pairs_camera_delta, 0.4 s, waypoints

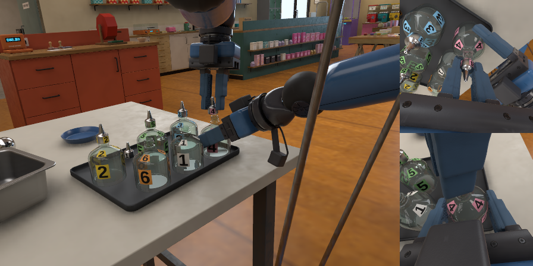R 36 4 660, -61 30 73, 67 -29 68, 64. L 27 -60 638, -4 99 10, 91 8 -40, 21. Base. Camera 282, -5 -94 -34

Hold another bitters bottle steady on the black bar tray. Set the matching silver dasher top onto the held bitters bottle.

R: position x=+0 y=+0 z=+0 rotation rx=-0.1 ry=+0.0 rz=+0.0 grip=-10 | L: position x=+3 y=-1 z=+3 rotation rx=+0.1 ry=-3.7 rz=-0.2 grip=-21 | base forward=+0 left=+0 turn_left=+0.0
